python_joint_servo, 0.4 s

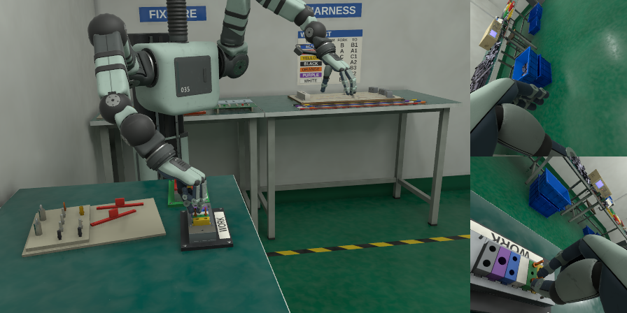R joints 121 30 -10 77 -32 -16 -48, 596 -349 61, 7 5 -100, 85 52 8, 0, tips 13 32 104, 14 47 105, 5 37 57, -8 34 50. L joints 157 -15 -38 121 -40 -6 -5, 481 289 236, 0 0 -100, -100 0 0, 81, tips 13 10 103, 18 -89 104, 3 -89 105, -11 -90 102. Torso joints 687. Base. Camera 1299 -836 416, -73 63 -27, 66 75 -3
right.servo_j([2.115, 0.527, -0.170, 1.350, -0.554, -0.278, -0.841])
right.gripper.move(0.000)
right.move_thumb(0.013, 0.032, 0.104)
right.move_index(0.014, 0.047, 0.105)
right.move_middle(0.005, 0.037, 0.057)
right.move_ring(-0.008, 0.034, 0.050)
left.servo_j([2.741, -0.255, -0.672, 2.107, -0.697, -0.109, -0.091])
left.gripper.move(0.081)
left.move_thumb(0.013, 0.010, 0.103)
left.move_index(0.018, -0.089, 0.104)
left.move_middle(0.003, -0.089, 0.105)
left.move_ring(-0.011, -0.090, 0.102)
torso.move(0.687)
base.move(0.000, 0.000, 0.000)

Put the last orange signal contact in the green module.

right.gripper.move(0.004)
right.move_thumb(0.013, 0.028, 0.104)
right.move_index(0.014, 0.051, 0.105)
right.move_middle(0.005, 0.037, 0.059)
right.move_ring(-0.008, 0.034, 0.053)
